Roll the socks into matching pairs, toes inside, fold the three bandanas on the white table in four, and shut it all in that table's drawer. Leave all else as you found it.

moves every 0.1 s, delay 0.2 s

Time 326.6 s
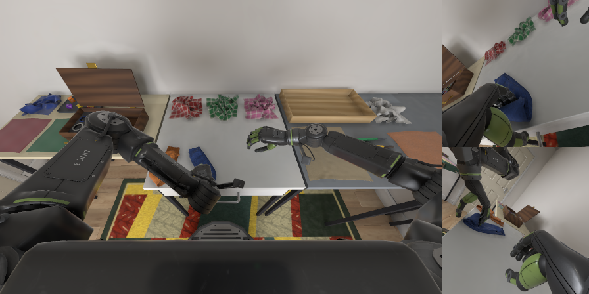C555 R536626340452587511415451520024t515527624i521566625m504567625r487567622l473568610e623575276 L489640308498600509525509404059t515490624i521416626m504416625r487416622l473414609e430571313 E500555

L500506497511500503500m500501500e534495504
L499505498506500502500e527489505
Li500501500
hold
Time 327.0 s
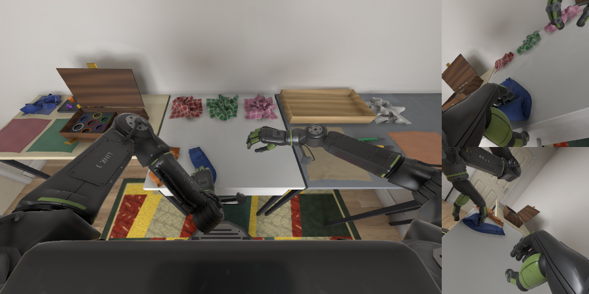C555 R536626340452587511415451520024t515527624i521566625m504567625r487567622l473568610e623575276 L489642308493596528524528407058t515490624i521417625m504417625r487416622l473414609e442574314 E500555

L499501499500500500500
hold
Li500500501
L500502500
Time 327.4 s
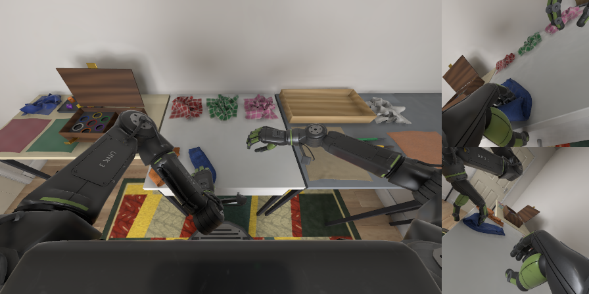C555 R536626340452587511415451520024t515527624i521566625m504567625r487567622l473568610e623575276 L489642308493596528524529408058t515490624i521417625m504417625r487416622l473414609e445572314 E500555

R501500499 L501502500m499500501 B499500502
R503500500500501500500 L502502501 B498500505
R506501500500502500500 L504502503500502500500 B497500508
R509501500500503500500 L505502504500503500500 B497500511
R511500500500503500500 L507502505499503500500 B496500515
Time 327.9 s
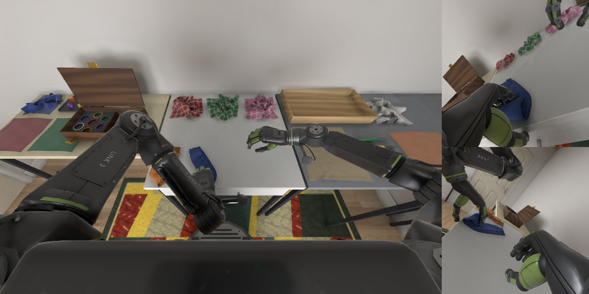C555 R536626340452587511415451521024t515527624i521566625m504567625r487567622l473568610e623575275 L489642309493596528524529407058t515490624i521416626m504417626r487416622l473414609e446572314 E500555

R512500500500503500500 L509502507499503500500 B494500517
R513501500500504500500 L510502507500504500500 B493500519
R515500499501504500500 L510502507500504499500m501500500 B493500521
R515500499500504500500 L511502508500505499500e505491502 B493500522
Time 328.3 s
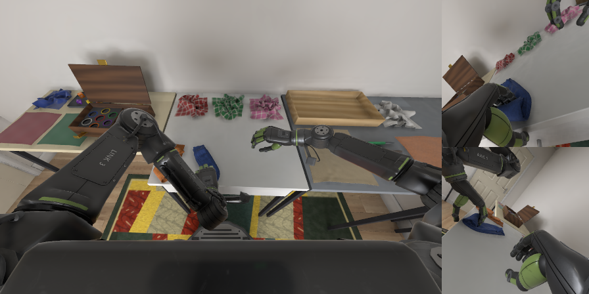C555 R541626341453587513416451525024t515527624i521566625m504567625r487567622l473568610e625574272 L493642311493596528520529406058t515490624i521416626m503417626r487416622l473414609e447571315 E500555

R516501500500504499500 L512502508499505500500e506491502 B493500522
R516501500500505499500 L512502507499504500500e506492502 B493500522
R516501499500505500500 L512501507500504500500i500501499m500499500 B493500522
R515501498500504500500 L511501507500504500500 B493500521
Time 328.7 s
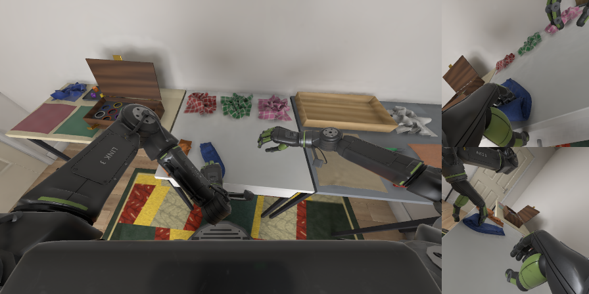C555 R548626341454587516418451530024t515527624i521566625m504567625r487567622l473568610e627573268 L498642315496596529514529405058t515490624i521416626m504417625r487416622l473414609e449568316 E500555

R513500498500503500500 L510502506500504499500 B494500519
R511500498500503500500 L509501504500504499500i500501500 B495499516
R510501499500503500500 L507501504 B495499514
R508501499500502500500 L506501503500502500500m499500500 B496500511
